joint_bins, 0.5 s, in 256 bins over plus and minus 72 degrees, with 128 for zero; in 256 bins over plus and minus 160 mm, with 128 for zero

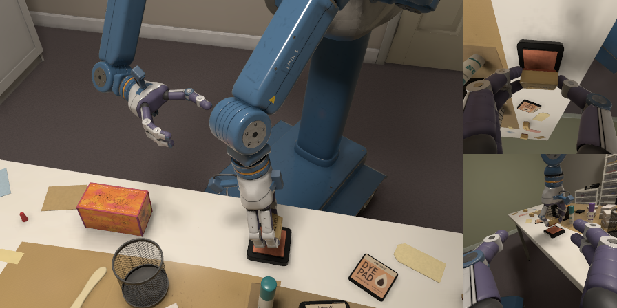R joints 111 2 84 88 -90 -57, 570 -3 143, 0 100 0, 99 0 -13, 97, tips 0 -57 146, 12 57 147, -12 56 147. L joints 123 -5 74 -15 -56 43, 613 250 63, -10 26 -96, -87 -49 -4, 47, tips 0 31 145, 12 -32 146, -12 -33 146. Torso joints 616. Camera 985 462 684, -54 -44 -72, -65 76 1

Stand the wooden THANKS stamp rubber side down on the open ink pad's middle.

128 128 128 128 128 128 195 128 128 128 128 128 128 128 128 128 104 118 93 109 92 135 63 128 128 128 128 128 128 128 128 128 128
